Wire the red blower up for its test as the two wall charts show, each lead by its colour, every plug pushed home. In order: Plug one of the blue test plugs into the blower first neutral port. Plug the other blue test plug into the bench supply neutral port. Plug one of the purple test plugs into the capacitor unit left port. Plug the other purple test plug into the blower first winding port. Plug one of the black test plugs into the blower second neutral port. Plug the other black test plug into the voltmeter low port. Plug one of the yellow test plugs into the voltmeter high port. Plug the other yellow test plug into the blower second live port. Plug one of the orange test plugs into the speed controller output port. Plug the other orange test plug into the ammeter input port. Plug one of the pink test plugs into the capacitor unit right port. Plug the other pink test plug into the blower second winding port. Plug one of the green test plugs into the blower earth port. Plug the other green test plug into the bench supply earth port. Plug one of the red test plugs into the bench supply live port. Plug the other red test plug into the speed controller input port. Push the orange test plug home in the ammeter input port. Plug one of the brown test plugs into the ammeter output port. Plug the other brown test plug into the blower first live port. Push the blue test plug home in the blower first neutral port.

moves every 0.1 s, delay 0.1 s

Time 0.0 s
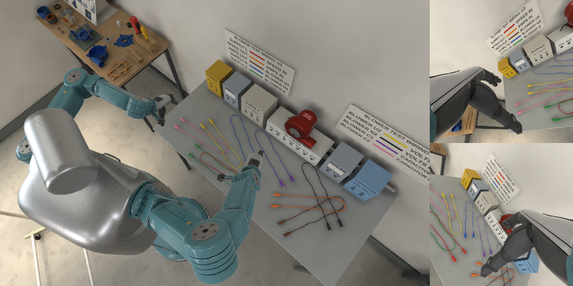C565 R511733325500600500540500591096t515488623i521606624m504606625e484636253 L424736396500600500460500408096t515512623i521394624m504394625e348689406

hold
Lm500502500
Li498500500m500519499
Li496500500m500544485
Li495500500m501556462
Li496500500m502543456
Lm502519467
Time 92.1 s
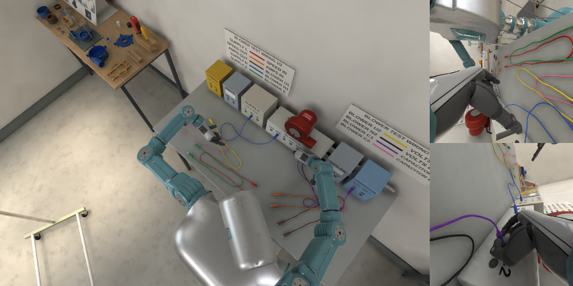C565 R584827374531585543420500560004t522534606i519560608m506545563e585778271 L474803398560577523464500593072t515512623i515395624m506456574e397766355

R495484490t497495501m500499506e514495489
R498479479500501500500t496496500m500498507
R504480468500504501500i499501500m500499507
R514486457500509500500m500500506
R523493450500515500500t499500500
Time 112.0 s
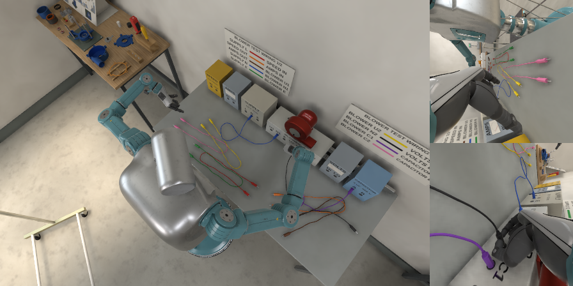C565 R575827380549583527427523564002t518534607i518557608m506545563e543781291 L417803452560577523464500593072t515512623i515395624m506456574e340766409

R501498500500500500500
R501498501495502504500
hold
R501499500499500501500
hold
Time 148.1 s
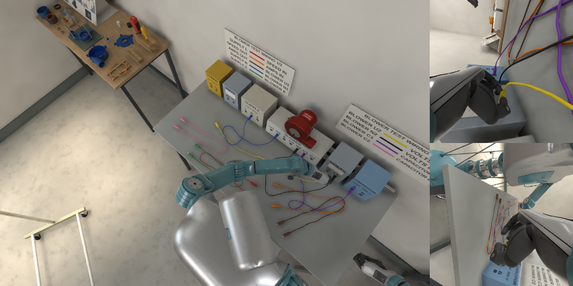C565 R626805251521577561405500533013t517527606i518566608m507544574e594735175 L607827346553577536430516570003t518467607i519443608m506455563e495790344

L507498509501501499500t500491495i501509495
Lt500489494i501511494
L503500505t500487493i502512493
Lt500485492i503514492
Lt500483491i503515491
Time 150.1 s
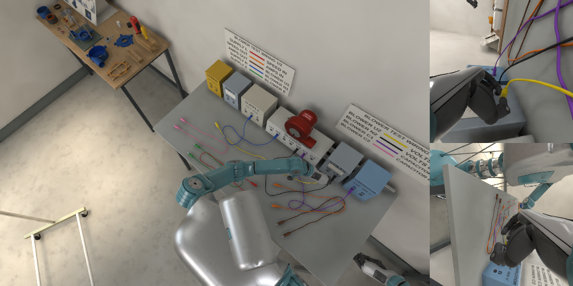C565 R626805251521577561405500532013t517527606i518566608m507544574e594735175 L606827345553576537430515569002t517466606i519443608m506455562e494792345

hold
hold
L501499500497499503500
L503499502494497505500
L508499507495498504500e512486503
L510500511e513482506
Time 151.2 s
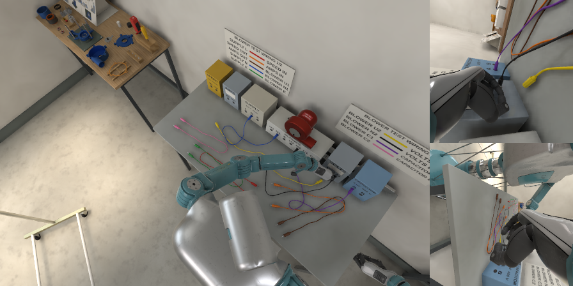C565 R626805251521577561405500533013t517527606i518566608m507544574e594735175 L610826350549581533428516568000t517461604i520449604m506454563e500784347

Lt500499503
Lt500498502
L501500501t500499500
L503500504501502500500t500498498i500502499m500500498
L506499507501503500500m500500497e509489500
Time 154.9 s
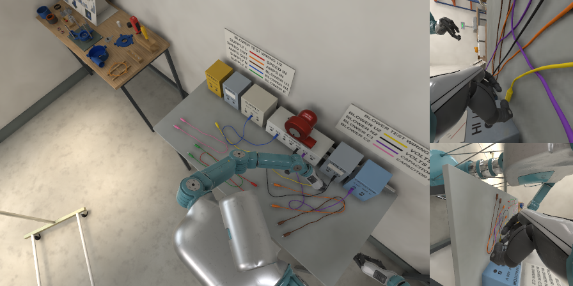C565 R626805251521577561405500533013t517527606i518566608m507544574e594735175 L603834341558576527457500590012t517473606i518434608m507457574e497781352

L499514501
L500511500
hold
hold
Li499499500
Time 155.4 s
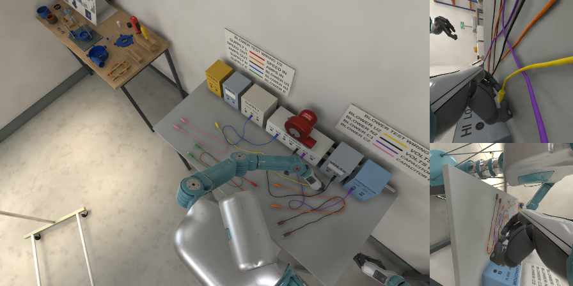C565 R626805251521577561405500532013t517527606i518566608m507544574e594735175 L603839341558576527457500590012t517473606i517434607m507457574e498783350

hold
hold
L500502500t501495500i501504500
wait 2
Li500504500
Li500504501
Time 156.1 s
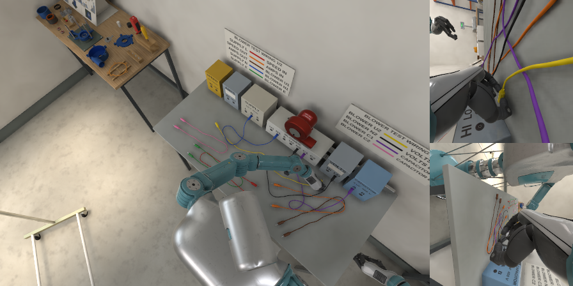C565 R626805251521577561405500533013t517527606i518566608m507544574e594735175 L603839341558576527457500590006t517468606i518437607m507457574e498783349

Lt500499501i500504501
Lt500498500i500504500
Lt500497500i500505500
Lt500496500
Lt501495497i501506497m500500499
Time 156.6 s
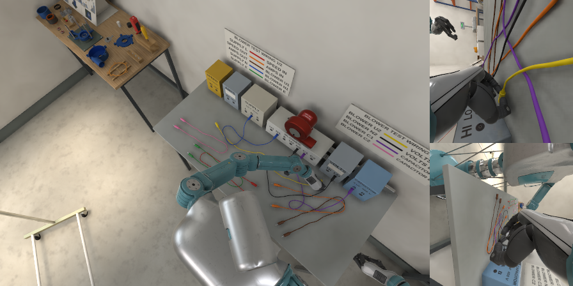C565 R626805251521577561405500533013t517527606i518566608m507544574e594735175 L603839341559576527457500591002t517466606i518441608m507457574e498783349

L499503502t502488493i503512493m500500497
Lt503483489i504517489
Lt502483490m500500497
Lm500500497
Lm500500497
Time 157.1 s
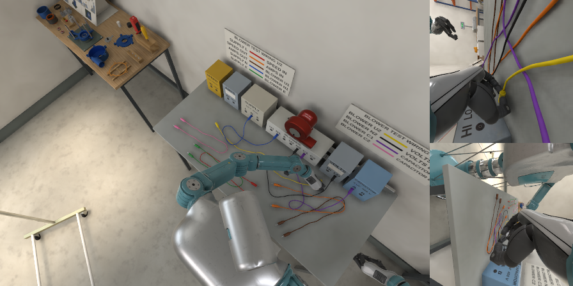C565 R626805251521577561405500532013t517527606i518566608m507544574e594735175 L603839341559576527457500590001t518466606i518442608m507457571e498783350

Lm500500497
hold
L499502502m500500497
L494496505499498501500
L489489508498495500500m500500497
L490479508494488499500t502484491i503516491m500500497
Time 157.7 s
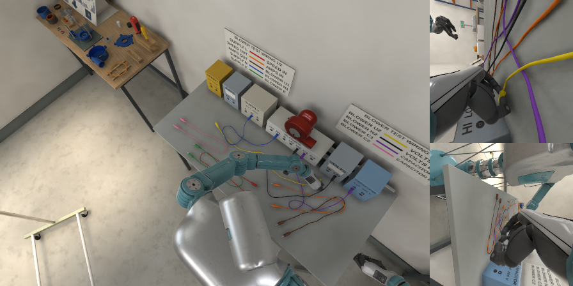C565 R626805251521577561405500533013t517527606i518566608m507544574e594735175 L601838342557577528456501590001t518466606i518442608m507457566e497783351

L495475506491483499500t501488494i502512494
L506475504490481498500t501491495i502509495m500499498
L514480503491483497500t501492496
L517489501494489498500m500498499
L514498501
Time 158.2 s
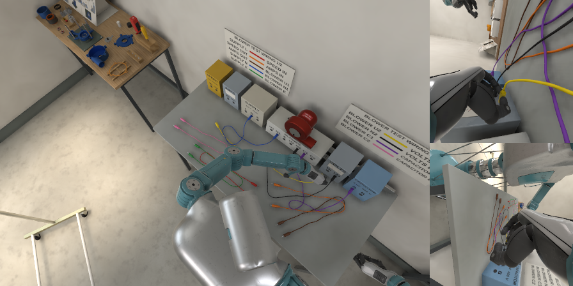C565 R626805251521577561405500533013t517527606i518566608m507544574e594735175 L603827345552579532433515573002t518466607i519442608m507456563e492782357

L509501501
hold
hold
hold
hold
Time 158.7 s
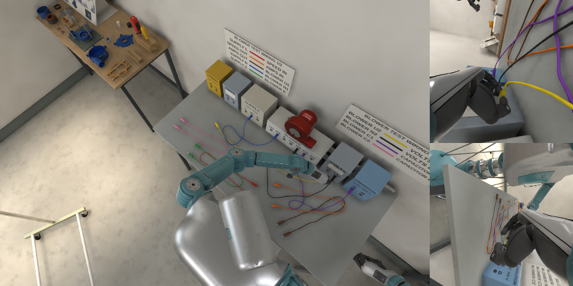C565 R626805251521577561405500532013t517527606i518566608m507544574e594735175 L606827345552579532432515571003t518466607i519442608m507455562e495781354

L501499501502499497500
L502499502504498495500
L503499504504498496500e499501501
L505500505
L506500506
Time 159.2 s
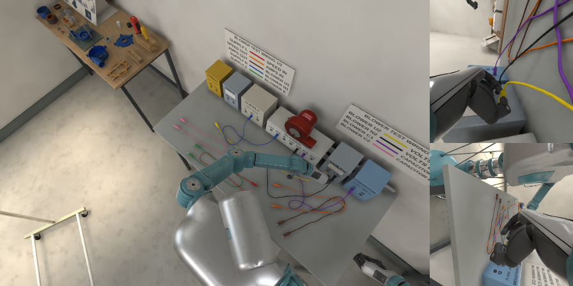C565 R626805251521577561405500533013t517527606i518566608m507544574e594735175 L607826347555575537431515570003t518466607i519442608m507455562e494782354

L505500505500501500500
L503499505t500491495
Lt500489494i501510494
Lt500487493i501512493
Lt501485492i502513492
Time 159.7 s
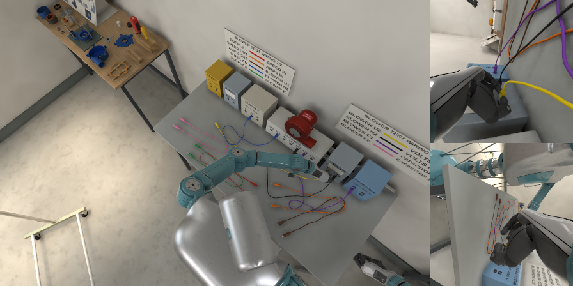C565 R626805251521577561405500533013t517527606i518566608m507544574e594735175 L608826348555575536431516571003t519466606i518442608m507455562e496780354

Lt501483490i503515491
Lt501482489i503516490
hold
hold
L503500505500502500500
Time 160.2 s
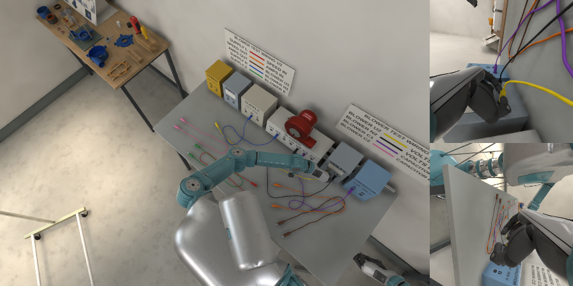C565 R626805251521577561405500532013t517527606i518566608m507544574e594735175 L608826348555575537431515571002t519466606i520442608m507455562e496780354

L505500509500504500500
L508499511501503499500
L509499512
L507499510
L504499507500500500500
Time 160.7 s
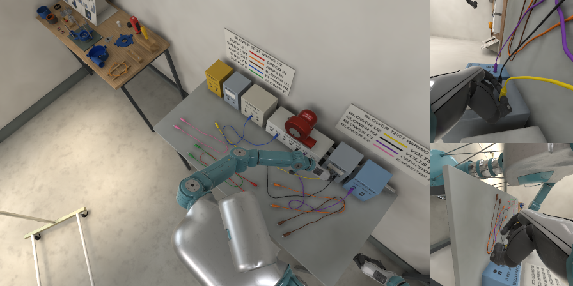C565 R626805251521577561405500533013t517527606i518566608m507544574e594735175 L610826351557575534434516574002t520466606i520442608m507455562e499778353

hold
hold
L500500502500500500500t499487493i501513493
L499500499t500495498i500505498
L499500499t500501500i501500500
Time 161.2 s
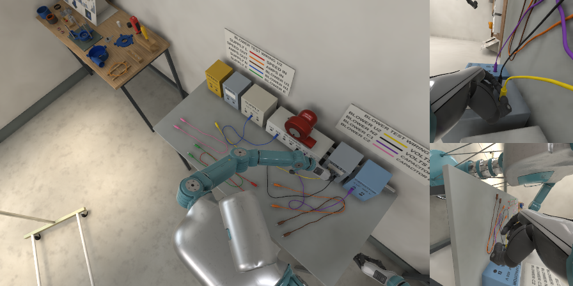C565 R626805251521577561405500532013t517527606i518566608m507544574e594735175 L610826350557575534435515574002t520466606i519442608m507455562e499778353

Li501499500
Lt501503501i501498500
L498499500t501503501i500497499
L494493497t499506500i499493500m500501502e494495510
L487486495i498492499m500502506
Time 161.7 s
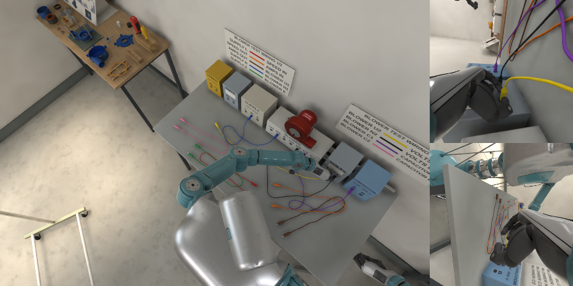C565 R626805251521577561405500532013t517527606i518566608m507544574e594735175 L609826350556575534435515574007t521469607i520439608m507455562e498778354

L476481499500499500500t498503500i498495500m500502507
L466482506500498501500t498501500m500502507
L457488519500495501500i499501500m500500506
L451495529500492501500m500499505
L449499535501489501500
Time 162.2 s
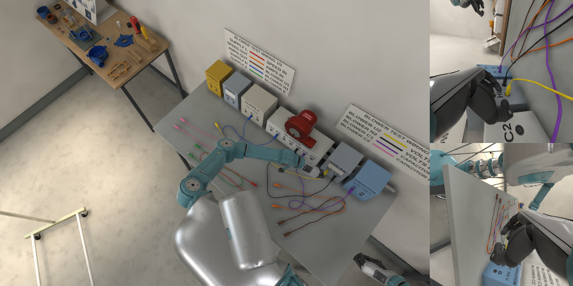C565 R626805251521577561405500532013t517527606i518566608m507544574e594735175 L593818354554575538431515570013t518473607i518433608m507457572e484778365

L449500537501487501500
L449501537501486501500
L449501537501485502500
L450500537501484502500
L450500536501483502500
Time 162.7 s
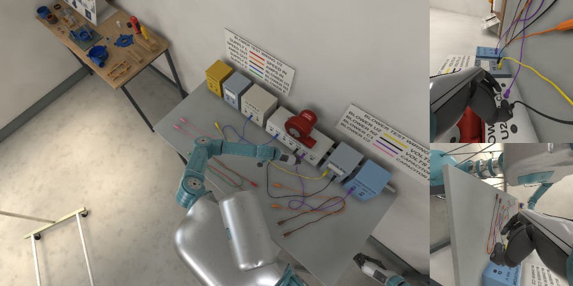C565 R626805251521577561405500532013t517527606i518566608m507544574e594735175 L562818374540576552414512549013t518473607i518434608m507456574e452782372

L450501536501482502500
L450501536501482502500
L450500536501481502500
L450500536500481502500
L450500536500481502500
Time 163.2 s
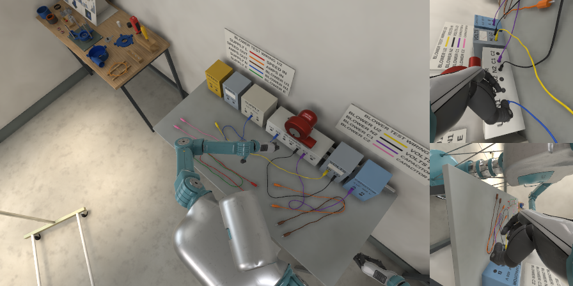C565 R626805251521577561405500532013t517527606i518566608m507544574e594735175 L537818391521576562403509522013t518473607i518434608m507456574e434780370

L450501536501481503500
L450501536501481503500
L450500536500481502500
L450500537500482502500
L450500536500482502500
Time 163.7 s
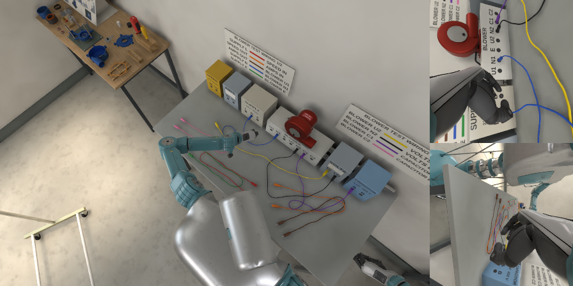C565 R626805251521577561405500532013t517527606i518566608m507544574e594735175 L509818409496576564401505488013t518473607i518434608m507456574e417772368

L450501536500483503500e480473499
L449500537499484502500
L449500537499484502500
L450501536499485502500
L452504534500488502500
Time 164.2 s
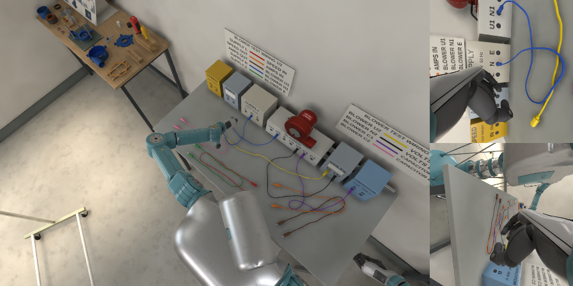C565 R626805251521577561405500532013t517527606i518566608m507544574e594735175 L481818427475577559409502459013t518473607i518434608m507456574e406758367

L455509531500490501500
L464516525500492501500
L473520518500494501500
L482519512500496500500
L488515508
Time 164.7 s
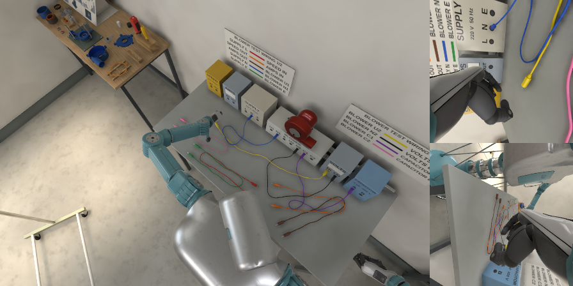C565 R626805251521577561405500532013t517527606i518566608m507544574e594735175 L460825440465576554416500446013t518473607i518434608m507456574e403754365

L494509504
hold
hold
hold
hold
L509505491500504500500
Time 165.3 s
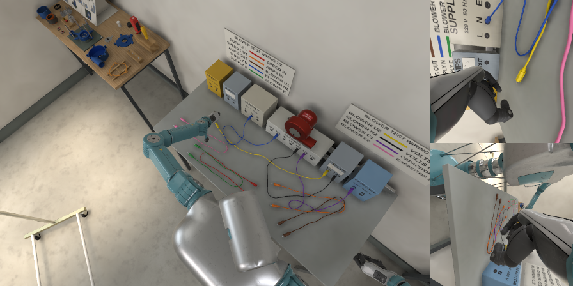C565 R626805251521577561405500532013t517527606i518566608m507544574e594735175 L458828441465577554417500445013t518473607i518434608m507456574e404755365

L517512483499508500500
L519518480499510501500
L517521482500509500500
L510521489500506500500
L504517496
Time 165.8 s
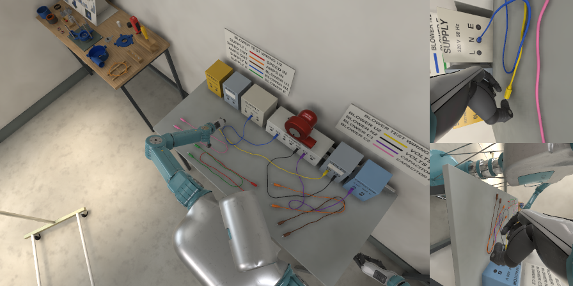C565 R626805251521577561405500533013t517527606i518566608m507544574e594735175 L467837434472577558410500457013t518473607i518434608m507456574e405761365

L501509500
L500504500
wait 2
Lt500495500i500504500
L499502499
Li501504500
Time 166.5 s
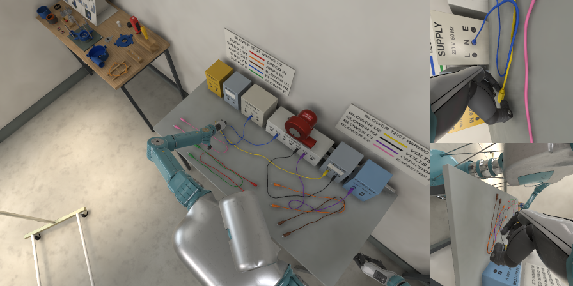C565 R626805251521577561405500533013t517527606i518566608m507544574e594735175 L467839434473577558409500458011t517471606i518435607m507456574e405763364

Li501504500
L499502500t501498500i501504501
Li500504501
Lt500498500i500504501
Lt500497500i500505500
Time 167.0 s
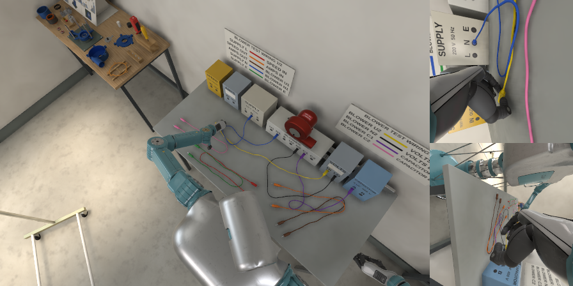C565 R626805251521577561405500533013t517527606i518566608m507544574e594735175 L467839434473577558409500458004t518467606i518440608m507456574e405763364

Lt500501500i500501500
Lt501495497i501506497m500500499
Lt502488493i503512493m500500497
Lt502484490i503515490
L499496499t502485491m500500497
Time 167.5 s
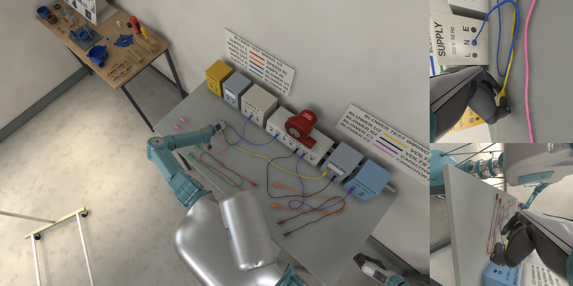C565 R626805251521577561405500532013t517527606i518566608m507544574e594735175 L467839434473577558409500458002t518466606i519441607m507456573e405763364

L499486498t502484491i501517490m500500497
L502469498500502500500t502486492i501515491m500500497
L506457494500506499500t502490495i501512494m500500497
L516459483500510498500t501492496i501509495m500500497
L529471468500514498500m500500497
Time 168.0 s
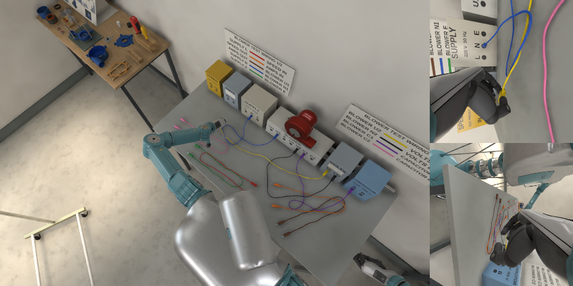C565 R626805251521577561405500532013t517527606i518566608m507544574e594734175 L469825432476577560407500463002t518466606i520442608m507456568e402750365

L539484458499517498500t501490495i501510494m500500497
L543491455499519498500t501488493i502512493m500500497
L544495454499520497500t501486492i502513492
L543496454499521497500t501487493m500499498
L544497455498522497500t500491496i500509495m500499498
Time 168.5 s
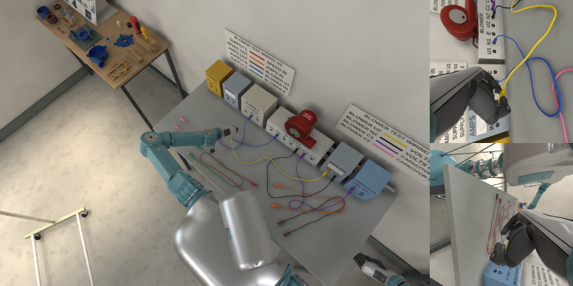C565 R626805251521577561405500533013t517527606i518566608m507544574e594735175 L491818410500578563400504494001t518465606i523443608m507456564e403753365

L546498458498523497500t502494498i495507496
L549499461498523497500t503494498
L551501465498523497500t504491496i500509494
L553502467498522497500t502492496i501507496m500500501e535522512
L554503468497522498500t501491495i501509495e542518514
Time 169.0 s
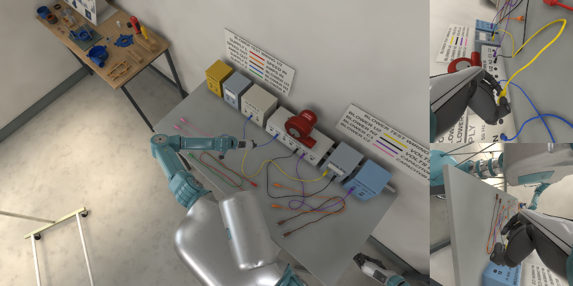C565 R626805251521577561405500532013t517527606i518566608m507544574e594734175 L519818390528579555407510534002t519466607i518442608m507455562e415767370

L554503468497521498500t501489494i502510494
L554503468498520498500t501487493i502512493
L554506476498518498500t502485492i503513492
L553512490498515499500t501484490i503515490
L546516506498512499500t502483490
